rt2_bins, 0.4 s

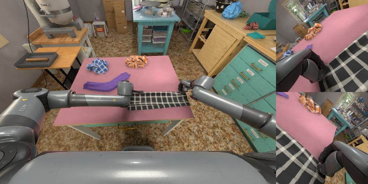R 536 -332 132, -4 -2 -100, 100 8 -4, 13, tips 17 33 123, 25 61 124, 6 63 124, -14 64 121. L 510 53 131, -4 0 -100, -100 -1 4, 0, tips 18 -44 120, 25 -58 123, 6 -59 123, -14 -59 121. Base. Head 0 54. Camera 121 1 701, 58 0 -81, 0 -100 0

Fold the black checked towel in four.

0 128 128 129 128 128 128 199 128 131 128 127 126 128 128 128 128 128 125 128 128 128 128 128 128 128 241 127 132 130 128 126 129 128 127 129 128 129 128 128 128 128 128 128
